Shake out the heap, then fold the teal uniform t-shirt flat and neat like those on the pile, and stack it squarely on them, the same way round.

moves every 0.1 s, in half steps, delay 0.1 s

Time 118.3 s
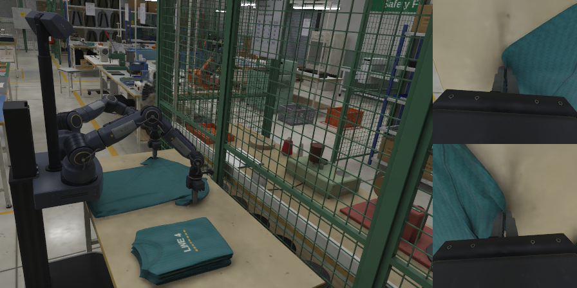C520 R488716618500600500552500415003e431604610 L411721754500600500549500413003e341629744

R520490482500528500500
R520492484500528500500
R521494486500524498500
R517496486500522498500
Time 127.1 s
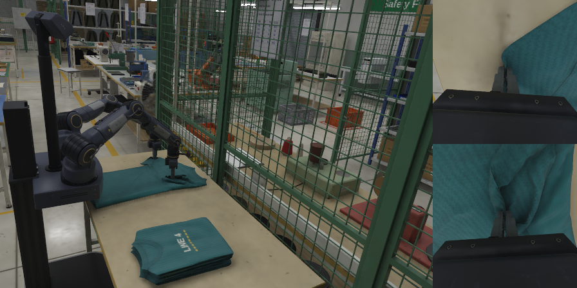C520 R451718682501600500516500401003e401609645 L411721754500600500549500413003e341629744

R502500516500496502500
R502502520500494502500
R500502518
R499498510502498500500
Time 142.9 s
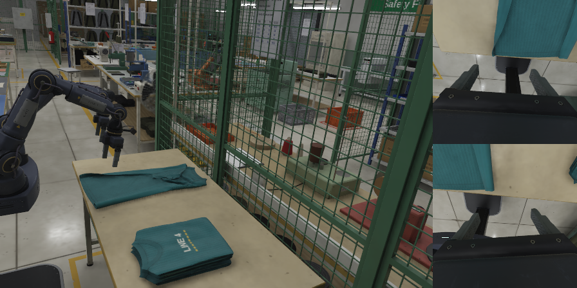C520 R389657590484598487565500424099e333565568 L350659669482598490549500413099e286596695

hold
R488512503502502498496 L486512498502500498495
R477530511504502496490 L472526499502502496487
R466548518505502493500 L456542501503502494500
R460560523505504493483 L450556502505504491478
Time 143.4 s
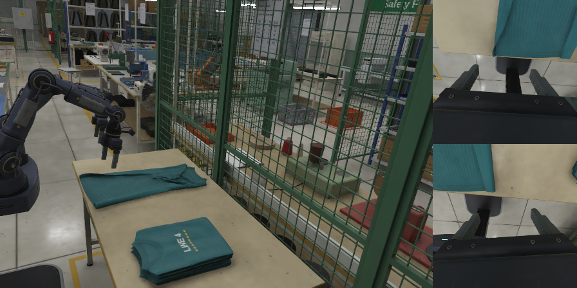C520 R386661592486598489565500424094e332565568 L347663669484598491548500412099e280595697

R458566523507506491500 L450562500505504489500e458506521
R462570522507506491494 L454564499505502489487e462510520
R468566518507504491500 L462564500505502491500e472512515
R473570515507504491494 L466566500505504491491
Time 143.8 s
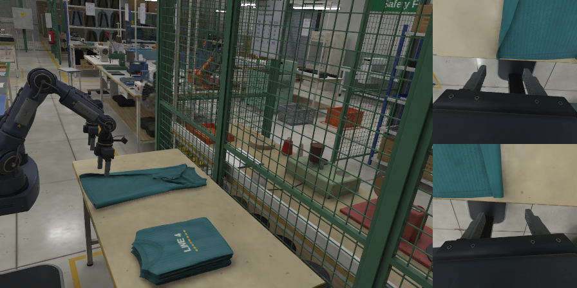C520 R378676597492599493561500421076e331566573 L336677669491599495546500411069e272596701

R477572513507504491500 L470568497505504491500
R483572510507506493496 L476568499505504491494
R491572505507504493500 L484568500503502492500e502530516
R496572500505502493500 L490568499503502494500e508538517
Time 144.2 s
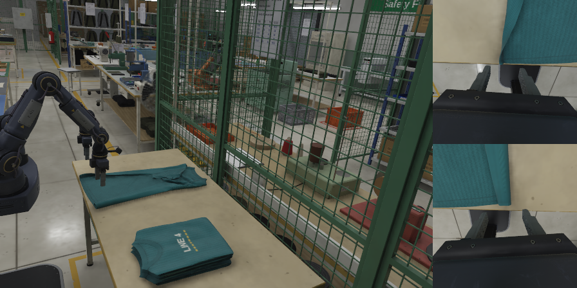C520 R373693600498600498558500419066e335571579 L331693670497600499544500410054e270601704

R498572500 L494570497502502496500e518542514
R500574498 L494574497500500498496e523544511
R500568500 L496566498e519542512
R498562498 L498560496e521544510
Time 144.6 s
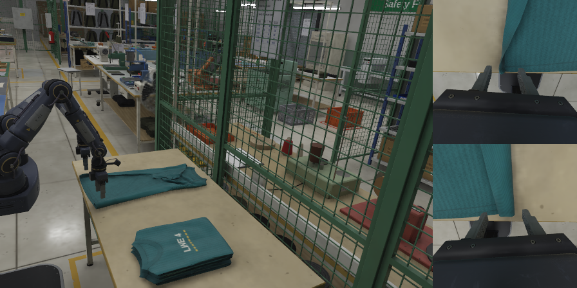C520 R373709600500600500558500419066e344581586 L329709670500600499543500410050e275610707

R498548498 L498548496e517536506
R500532498 L498532498e512524503
R500518498 L498516498e506514501
hold
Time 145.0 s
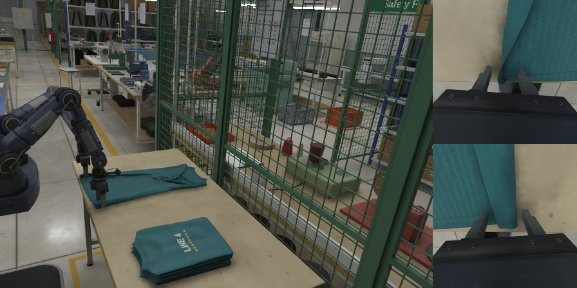C520 R373719600500600500558500419066e348587588 L329718670500600499543500410050e277615708

hold
hold
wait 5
R500498498500502500490 L500500498502500500492
R498500498500502500481 L500500498502500500485
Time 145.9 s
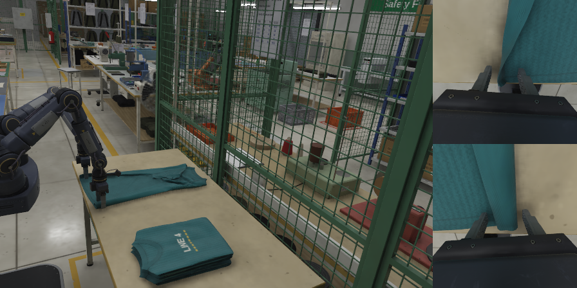C520 R373719600500600500558500419066e348587588 L329719669500600500543500410050e277616708

R496500500
R496498502500500500471 L498498498500500500478
R496498502
R498500500500500500475 L500498498500500500493
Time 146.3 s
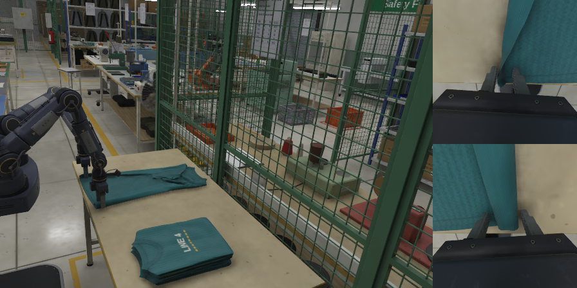C520 R373719601500600500557500418046e347587589 L329719669500600500543500410028e277615708

R498500500
R496498500500500500490 L500498498500500500491
R496498500500500500490 L500498496
R498500500502500500491 L500498496500500500488
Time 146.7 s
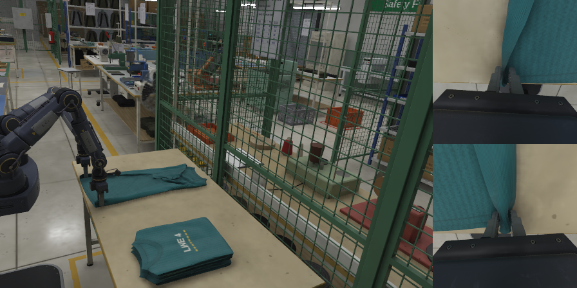C520 R372719601500600500557500418019e347587589 L329719669500600500543500410012e278615708

R498500502502500500491
R498500500500500500491
R498500500 L500500498
R498500498500500500495
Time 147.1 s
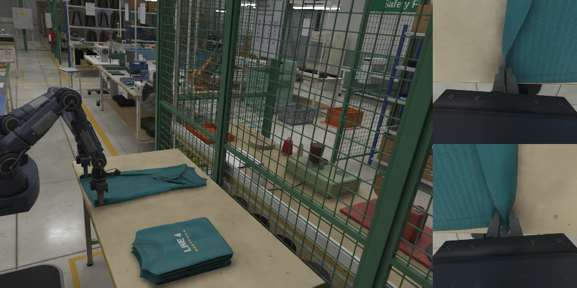C520 R372719602500600500558500418010e347587589 L329719669500600500543500410002e278616708

R498498498500500500495
R500498498500500500495
hold
hold
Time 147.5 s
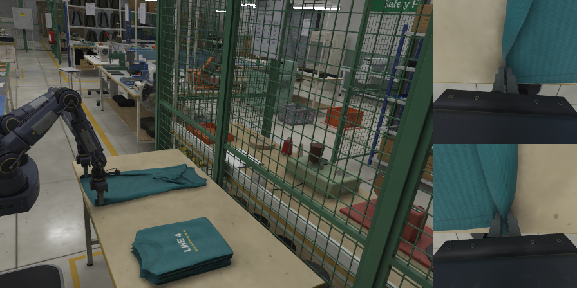C520 R372719602500600500558500418006e347587589 L329719669500600500543500410002e278616708

R498500498
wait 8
R498498498 L499490494
L503482490
R496496498500502500500 L504476485
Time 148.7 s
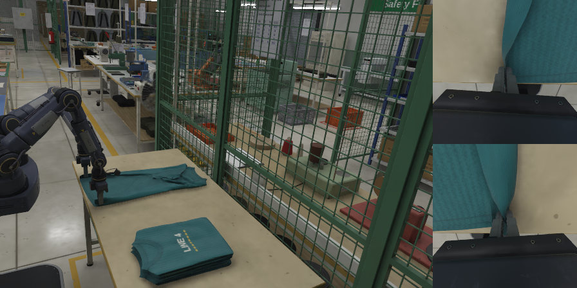C520 R372719602500600500558500418006e347587589 L330718668500600500543500410002e278614707

R494496499 L506472481500498500500
R494496499500502500500 L510474479
R494496499502502500500 L509478477500498500500
R494494499502504500500 L513480474
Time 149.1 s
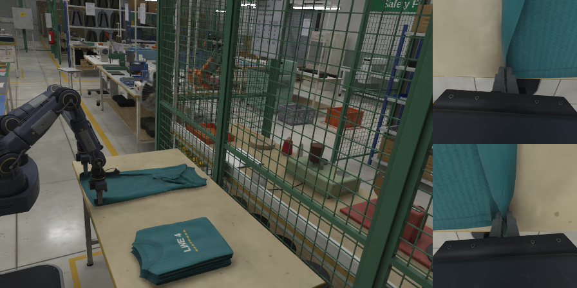C520 R371718602500600500556500417006e346586589 L331712665500600500544500410002e280611705

R494494499500504500500 L513482470500498500500e517498494
R492496499 L515486468500496500500e521504494
R492498499500504500500 L515492468
R492498499 L515496468500498500500
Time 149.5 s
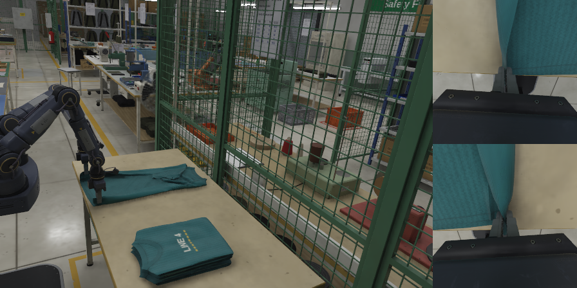C520 R370717602500600500555500416006e345585590 L335709659500600500546500411002e285611703

R492498499500502500500 L513500468500496500500
R492498499500502500500 L513506468
R492500497 L513510468500496498500
R492500497500502500500 L513512468
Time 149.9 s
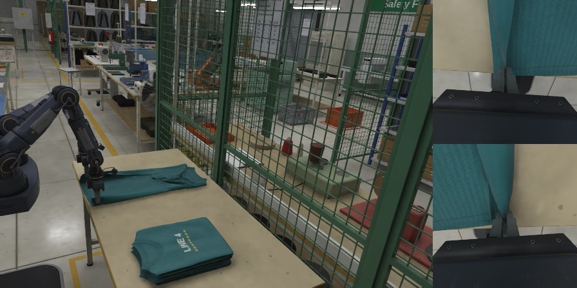C520 R368717602500600500553500415006e344585590 L338710652500600500548500412002e291612700

R489498495 L511512469500498500500
R487498493500504500500 L507516469e529522489
R483498492 L503520470e525522491
R481500490500504500500 L497518474e521520492
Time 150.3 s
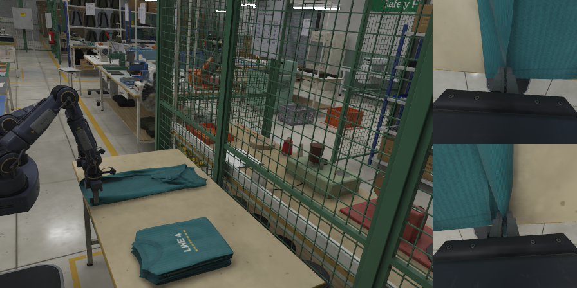C520 R366717601500600500551500414006e343584590 L340714645500600500549500413002e298616697

R476500487 L490512479
R474500485 L482508484
R476500485 L480504486
R478500486 L483502488
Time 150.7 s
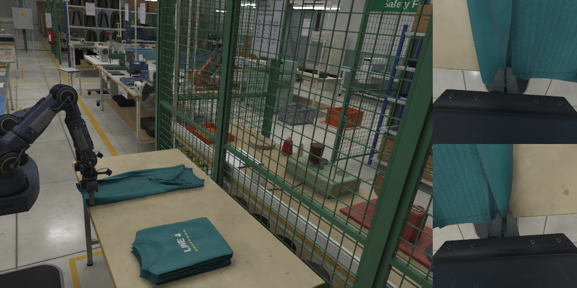C520 R361717599500600500550500413006e342583590 L337716641500600500549500413002e299617697

R483500490 L485502492
R489500493 L491500495
hold
R500500498
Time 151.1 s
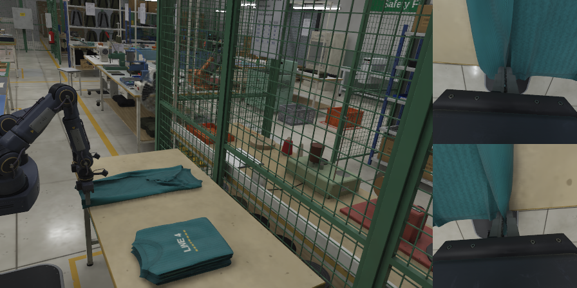C520 R358718597500600500550500413006e342583589 L335717640500600500549500413002e300617696

hold
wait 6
R500500496 L498498500
R501500492 L496500502500498500500
R505500487 L494500503
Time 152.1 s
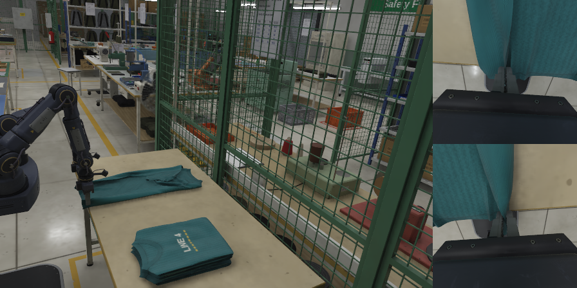C520 R359718597500600500550500414006e343583589 L335717640500600500549500413002e299617697

R506500485 L494500505
R506500483 L493500507
R506500483 L493500507
R504502485 L494500505
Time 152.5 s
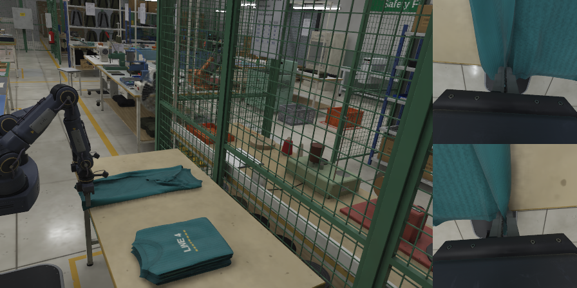C520 R360718594500600500550500414006e345583587 L334717641500600500550500413002e298617698

R504502485 L494500505
R503500490 L494500503502500500500
R503500492 L496500502
hold
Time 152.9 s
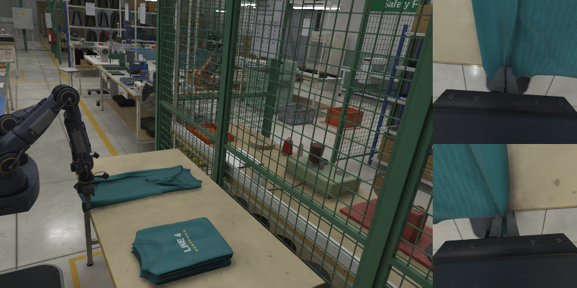C520 R361719591500600500550500414006e347583585 L333717643500600500550500413002e297616698

hold
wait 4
R498500498500500500524 L498498498500500500528
hold
hold
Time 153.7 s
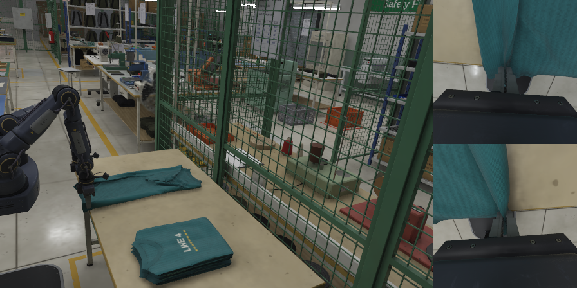C520 R361719591500600500550500414006e347583585 L333717643500600500550500413002e297616698

L500500498
hold
hold
hold
